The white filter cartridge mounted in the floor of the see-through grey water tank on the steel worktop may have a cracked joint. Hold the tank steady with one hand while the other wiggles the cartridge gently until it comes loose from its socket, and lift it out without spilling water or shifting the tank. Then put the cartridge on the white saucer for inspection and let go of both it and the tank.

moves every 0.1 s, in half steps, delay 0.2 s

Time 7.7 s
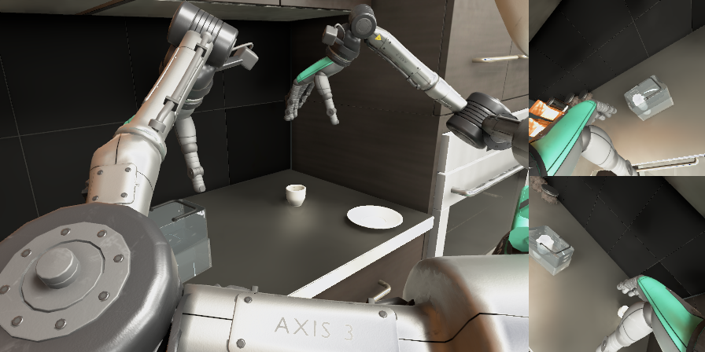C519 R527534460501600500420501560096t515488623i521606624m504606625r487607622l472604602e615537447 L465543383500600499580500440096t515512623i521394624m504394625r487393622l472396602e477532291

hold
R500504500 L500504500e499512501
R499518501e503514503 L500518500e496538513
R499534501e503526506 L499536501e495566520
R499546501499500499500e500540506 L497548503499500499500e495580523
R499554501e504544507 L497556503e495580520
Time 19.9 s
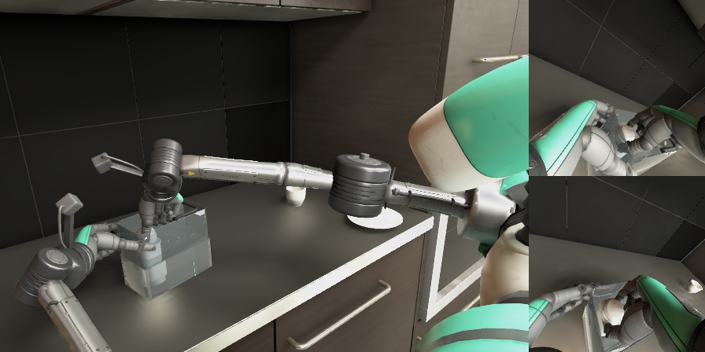C519 R439586423474597500487497599026t515518625i515574626m506543575r490541566l479539560e540555401 L435585416564534569573500432096t514511623i521395625m505403626r488403622l472403606e482597314

Rt502525494i503477493m500500497r500500497l501500497
Rt503534490i504469489m500500497
Ri504470490m500500497r500500497l501501497
R501498501t503535490m500500497r500500497l501501497
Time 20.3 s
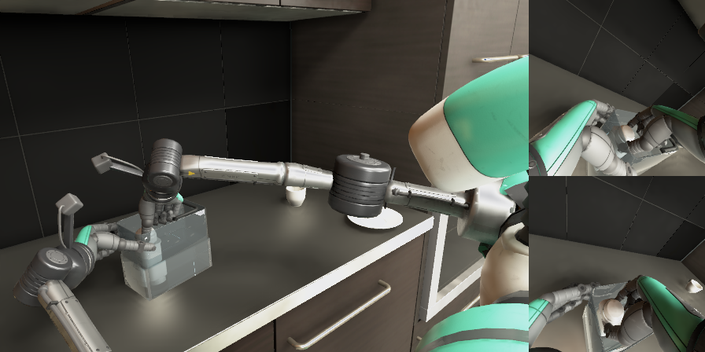C519 R439586423474597500487497599025t515518625i515572625m506544572r490541564l479539558e540555401 L435585416564534569573500432096t514511623i521395625m505403626r488403622l472403606e482597314

Rt503535489m500500497
R501498501m500500497r500500497l500500498
hold
Rm500500497r500501497l500500498
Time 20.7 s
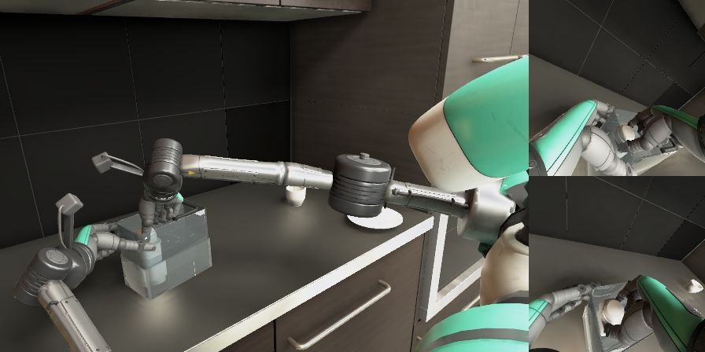C519 R439586423474597499487497599025t515518625i515571625m506544569r490540561l479540554e540555401 L435585416564534569573500432096t514511623i521396625m505403626r488403622l472403606e482597313

hold
Rm500500497r499501498l500501498
R501498501500498500500
R501498501500486500500
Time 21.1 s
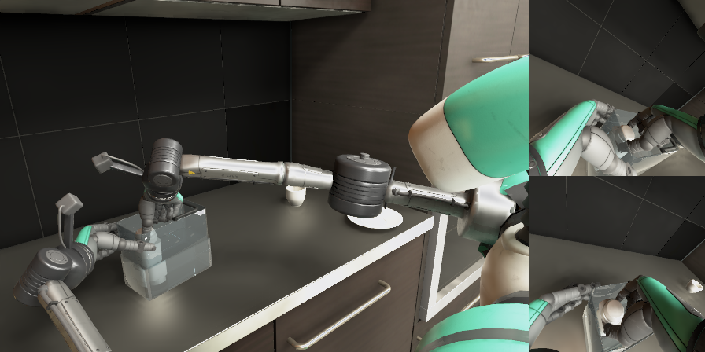C519 R439586423474597499487497599024t515518625i515571625m506544565r491541558l479540552e540555401 L435585416564534569573500432096t514511623i521396625m505403626r488403622l472403606e482597313

R501498501501476501500m500501499r500501499l500501499e519494549
R501498501501494501500
R500498500500520500500
R500498497500532503500
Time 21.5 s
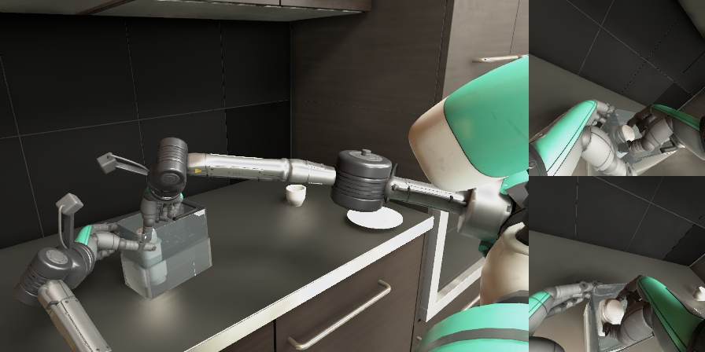C519 R440586423474596497477497597025t518517625i514571625m506544563r490542556l478541551e543554406 L435585416564534569573500432096t514511623i521396625m504403626r488403622l472403606e482597314

R501498496503528506500 Lt501486504m499506500r500503500
R503498500501504501500
R500502503501480496500
R500500503500468494500 L501500501
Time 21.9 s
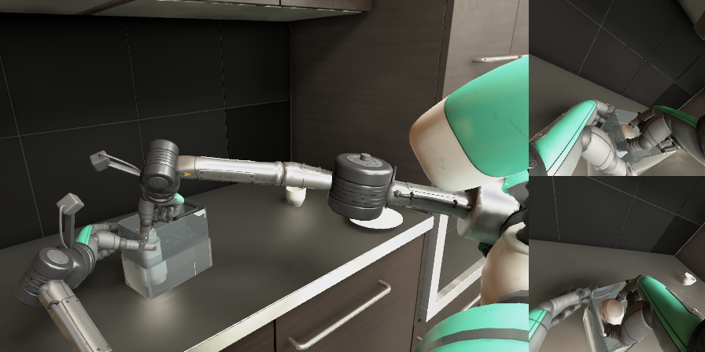C519 R439585423472596502496497600025t514518625i515571625m506545563r490542556l478542551e540553397 L435585416564534569573500432096t514513623i521396625m504403626r488403622l472403606e482597314

R501500501500470497500
R501498501500494500500 Lt501487504i500506502m500505500
R500498500501520501500 Lt501492503i500502501m500502500r500501500
R500496497503532506500
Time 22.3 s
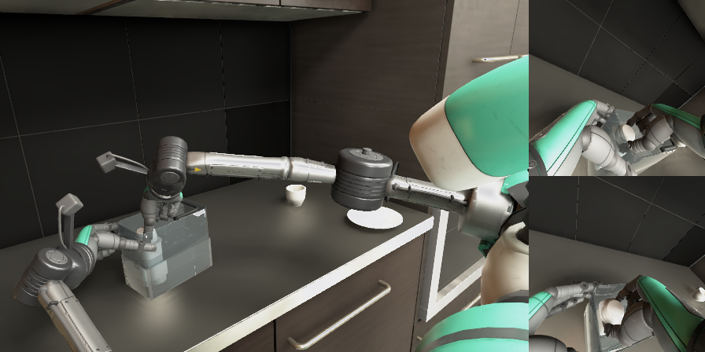C519 R440585423475597497477497597025t515518625i515571625m506545563r490542556l478542551e542553406 L435585416564534569573500432096t514514622i521396625m504403626r488403622l472403606e482597314

R501496499501530507500 Lt501490503i500505502m500503500
R501498501501506501500
R500498503500480494500 Lr500502500
R500498503500468494500 Lt500490503i500505502m500504500
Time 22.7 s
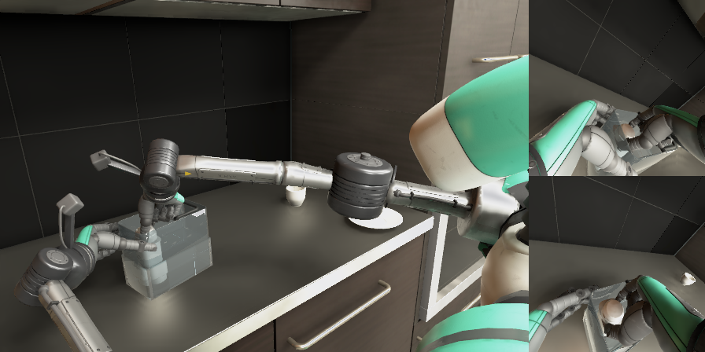C519 R440585423472596502496497600025t514518625i515571625m506545563r490542556l478542551e540553397 L435585416564534569573500432096t515513623i521395624m504403626r488403622l472403606e482597314

R500498503500470497500 Lt500489503i500506502m500505500r500503500
R501500501500494500500
R500500500500518500500
R500498497501516501500
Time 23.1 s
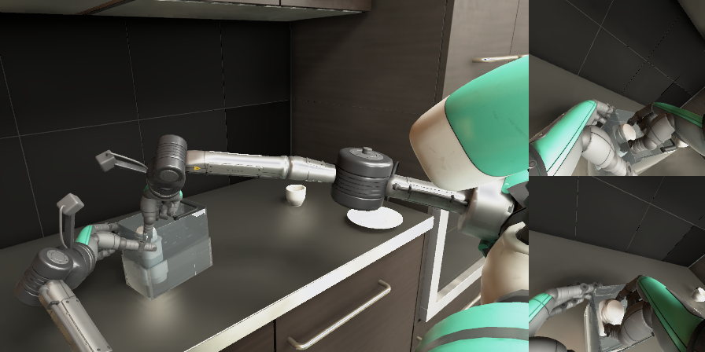C519 R440585423475597497477497597025t515518625i515571625m506545563r490542556l478542551e542553405 L435585416564534569573500432096t514514622i521395625m504403626r488404622l472403606e482597313

R501498499501506501500
hold
Lt500487503i500508502r500504501
hold
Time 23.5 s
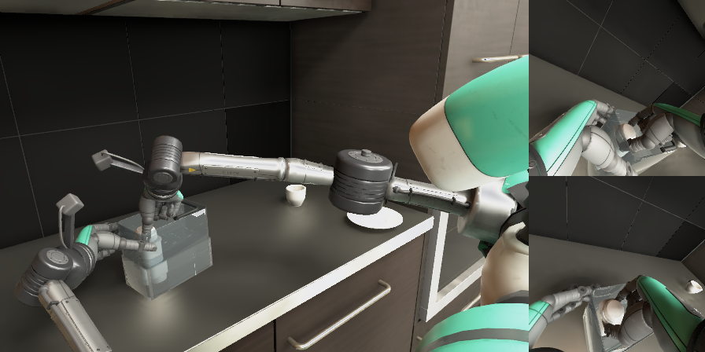C519 R440585423474597499486497599025t514518625i515571625m506545563r490542556l478542551e541553401 L435585416564534569573500432096t514513623i521395625m504403626r488404622l472403606e482597314

R500492500
R500482500 Lt500487504m500506500
R500472500
R500464500 Lt500485504m500507500
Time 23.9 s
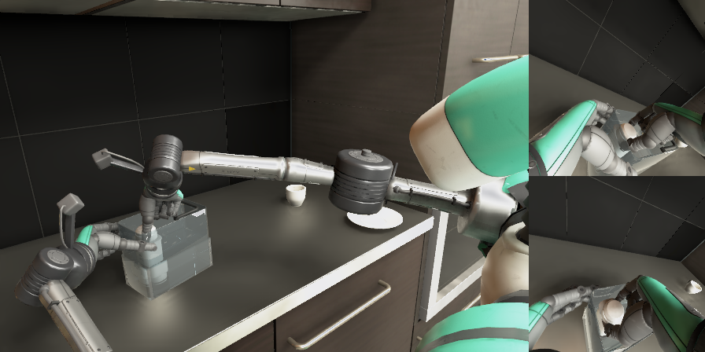C519 R440584423474597499486497599025t514518625i515571625m506545563r490542556l478542551e541553401 L435585416564534569573500432096t515512623i521399625m504403626r488404622l472403606e482597314

R501450499500500503500t505530490i504473491m500501499r500501499
R504438499503500506500t504522495i503481495
R507428499504500507500t503516497i502486497
R508422497501500507500t502517496i502483496
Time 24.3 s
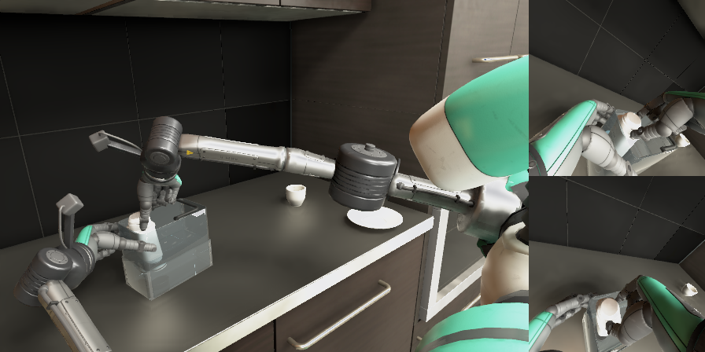C519 R440575423473596499486497599019t515523624i515569625m506545563r490543556l478542551e540549397 L435585416564534569573500432096t514514622i521398625m504403626r488404622l472403606e482597314

R510420496500500508500t502520495i502480495
R510422496501500510500t502524494i503476493
R510428496503500508500t502526492i504474491
R508434497503500508500t503530491i505471490
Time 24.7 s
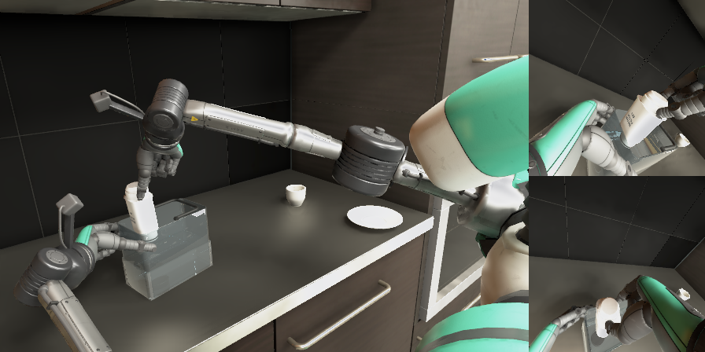C519 R441558422467594501486495599020t516523624i514570626m506546562r490543555l478542550e542542396 L435585416564534569573500432096t514514622i521398625m504403626r488404622l472403606e482597314

R506450497501500507500t503532489i506469488
R506468500501500504500
R504484499
hold
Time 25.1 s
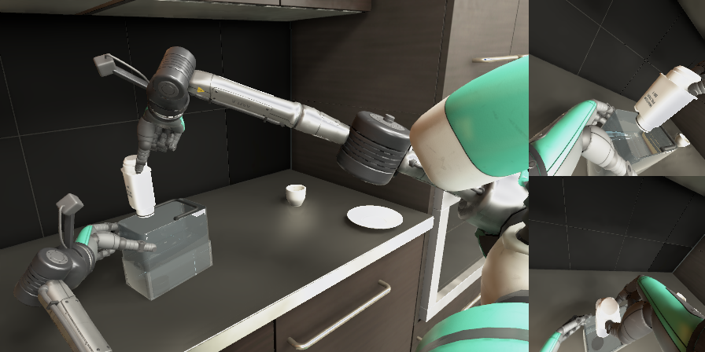C519 R442547421462593502487492599019t516523624i514569625m506546562r490543555l478542550e544536394 L435585416564534569573500432096t514514622i521398625m504403626r488404622l472403606e482597314

hold
hold
hold
hold
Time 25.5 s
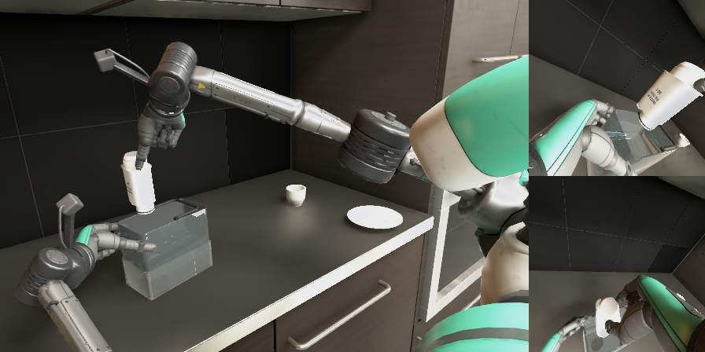C519 R443545421462592503487492599019t516523624i514569625m506546562r490543555l478542550e544535394 L435585416564534569573500432096t514514622i521398625m504403626r488404622l472403606e482597314

hold
hold
hold
hold
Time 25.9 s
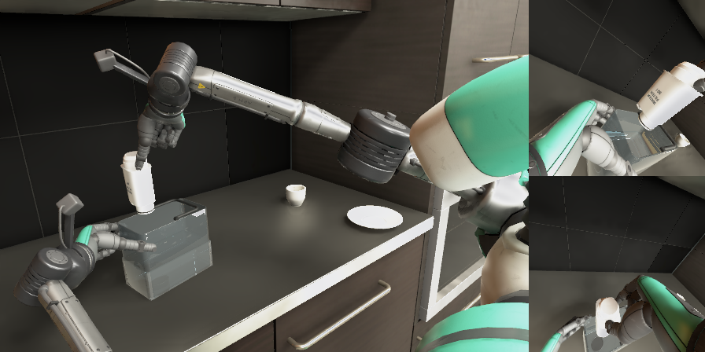C519 R443545421462592503487492599019t516523624i515569625m506546562r490543555l478542550e544536394 L435585416564534569573500432096t514514622i521398625m504403626r488404622l472403606e482597314

hold
Lt501483504
hold
hold
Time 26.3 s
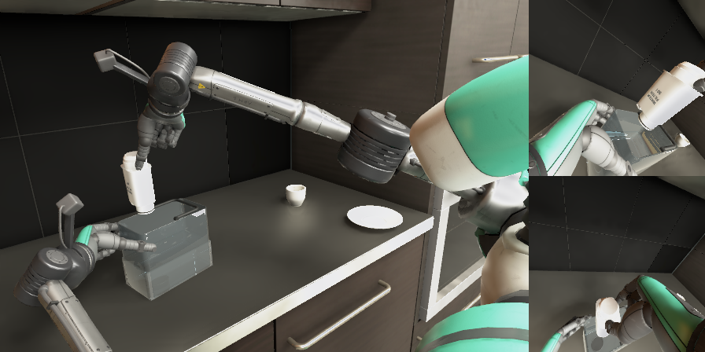C519 R443545421462592503487492599019t516523624i515569625m506546562r490543555l478542550e544536394 L435585416564534569573500432096t514513622i521398625m504403626r488404622l472403606e482597314

hold
hold
Rt502531489i506468488
hold
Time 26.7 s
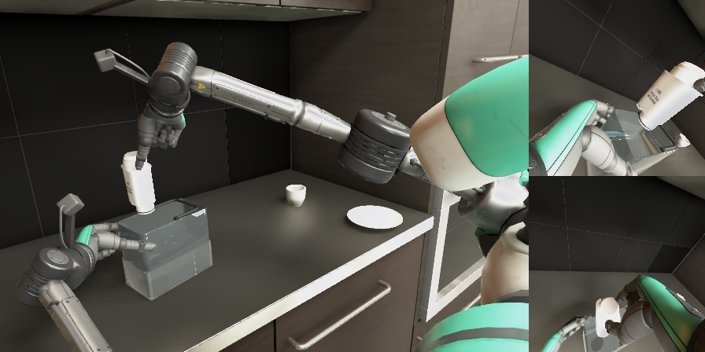C519 R443545421462592503487492599019t516523624i515569625m506546562r490543555l478542550e544536394 L435585416564534569573500432096t515512623i521398625m504403626r488404622l472403606e482597313

hold
hold
hold
hold
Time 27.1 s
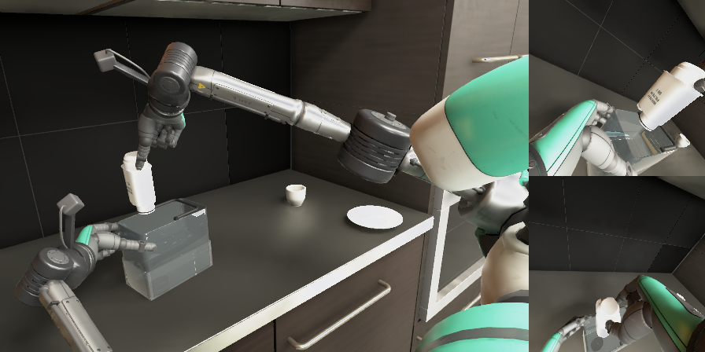C519 R443545421462592503487492599019t515523624i514569625m506546562r490543555l478542550e544536394 L435585416564534569573500432096t515512623i521398625m504403626r488404622l472403606e482598313

hold
hold
hold
hold
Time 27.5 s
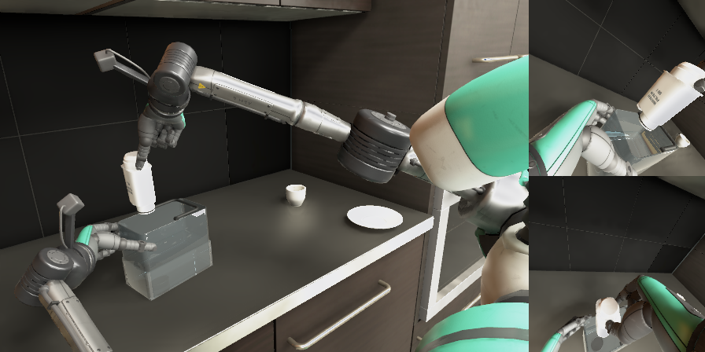C519 R443545421462592503487492599019t515523624i514569625m506546562r490543555l478542550e544536394 L435585416564534569573500432096t515512623i521398625m504403626r488404622l472403606e482598313

hold
hold
hold
hold
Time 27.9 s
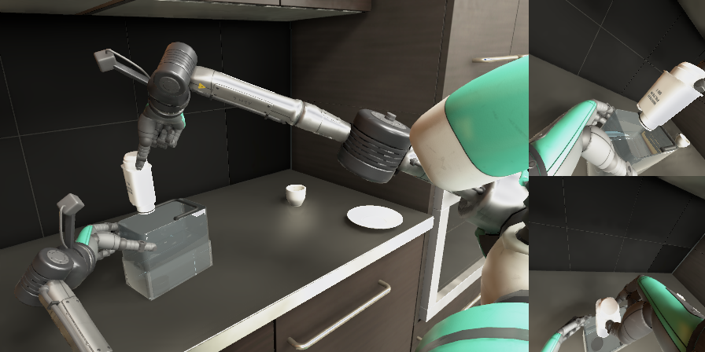C519 R443545421462592503487492599019t515523624i514569625m506546562r490543555l478542550e544536394 L435585416564534569573500432096t515512623i521398625m504403626r488404622l472403606e482598313

hold
hold
hold
hold
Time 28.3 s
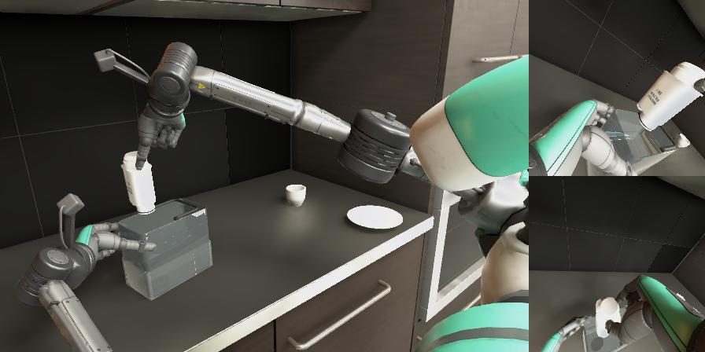C519 R443545421462592503487492599019t515523624i514569626m506546562r490543555l478542550e544536394 L435585416564534569573500432096t515512623i521398625m504403626r488404622l472403606e482598313

hold
hold
Rt501531489
hold
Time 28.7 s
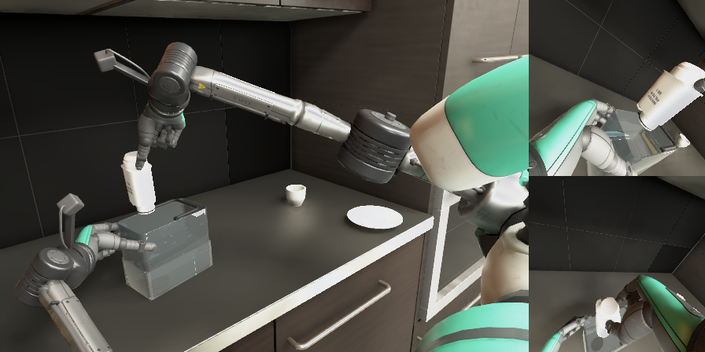C519 R443545421462592503487492599019t515523624i514569626m506546562r490543555l478542550e544536394 L435585416564534569573500432096t515512623i521398625m504403626r488404622l472403606e482598313

hold
hold
R513498507499500501500
R530498515
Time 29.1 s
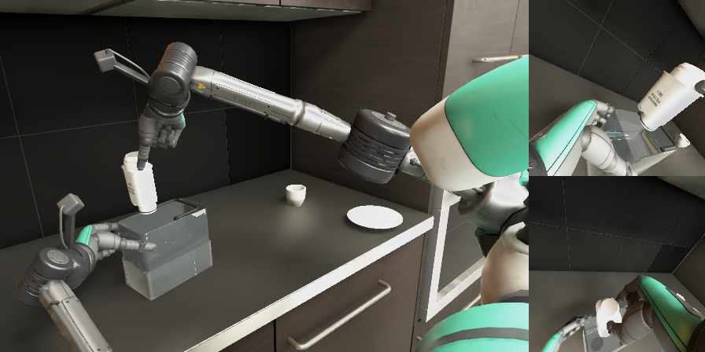C519 R443545421462592503487492599019t512524624i514569626m506546562r490543555l478542550e544536394 L435585416564534569573500432096t515512623i521398625m504403626r488404622l472403606e482598313

R553500529t505531489
R572502535497500500500e559492608
R588502542
R595502546497500500500
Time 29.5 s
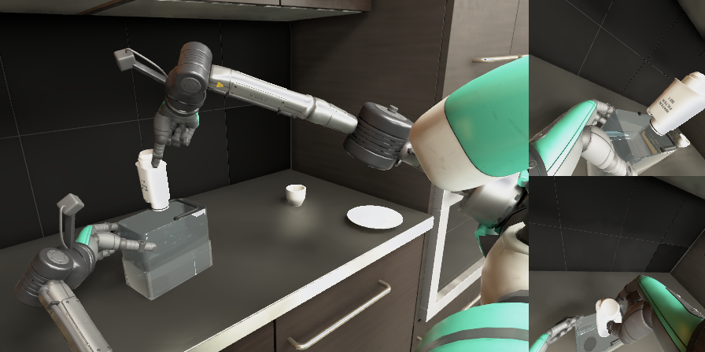C519 R450545425461592503487492599019t513524624i514569626m506546562r490543555l478542550e550535409 L435585416564534569573500432096t515512623i521398625m504403626r488404622l472403606e482598313

R598504549496500499500
R598508549496500499500
R597510547
R597510547496500499500
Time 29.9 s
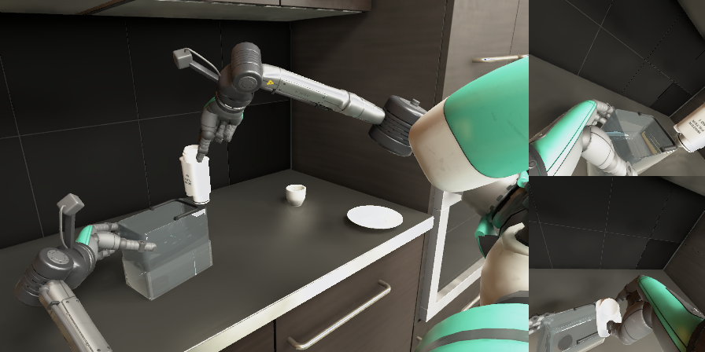C519 R471546435460592501488493599019t513524624i514569626m506546562r490543555l478542550e567535431 L435585416564534569573500432096t515512623i521398625m505403626r488404622l472403606e482598313

R597514547
R597516547
R597518547497500500500
R597518547
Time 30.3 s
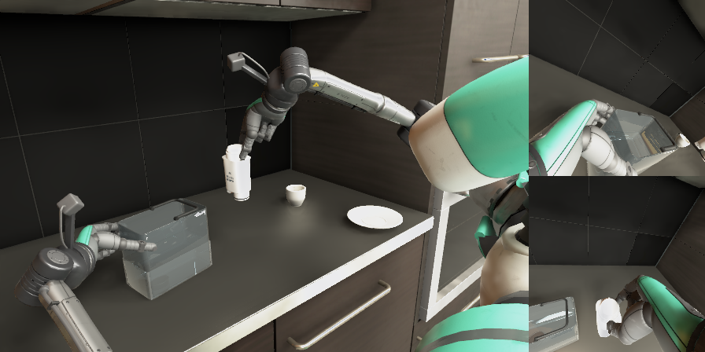C519 R489548444460592500488495599019t513524624i514569626m506546562r490543555l478542550e586540444 L435585416564534569573500432096t515512623i521398625m505403626r488404622l472403606e482598313

R594520547496498499500t506531489
R594520547
R594520547497500500500
R595520546
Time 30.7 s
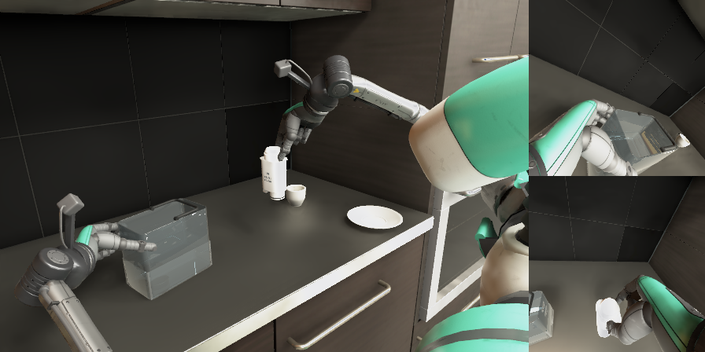C519 R512553456459591498487497599019t514524624i514569626m506546562r490543555l478542550e607546450 L435585416564534569573500432096t515512623i521398625m505403626r488404622l472403606e482598313

R595520546497500500500
R594520547
R594520547
R592520546497500500500
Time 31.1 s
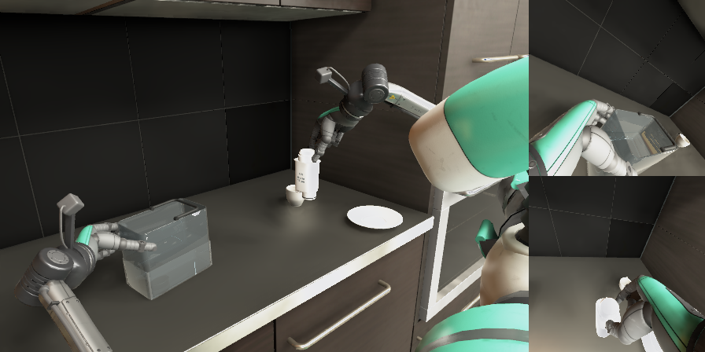C519 R532558466459591496487498599019t515524624i514569626m506546562r490543555l478542550e629554449 L435585416564534569573500432096t515512623i521398625m504403626r488404622l472403606e482598313

R592518546
R594518547497500500500
R594520547 Lt499485503i499504501m500508500
R594522547
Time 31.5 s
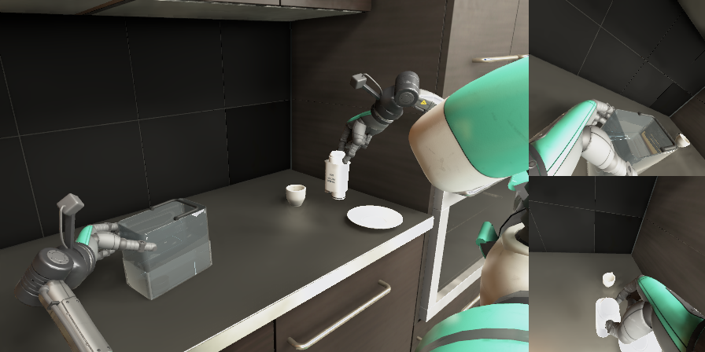C519 R550562475459591495487500599019t515524624i514569626m506546562r490543555l478542550e647561441 L435585416564534569573500432096t515512623i521398625m504403626r488404622l472403606e482598313

R589528546499502501500e553526454
R581536540t502531489
R561548529
R538558518
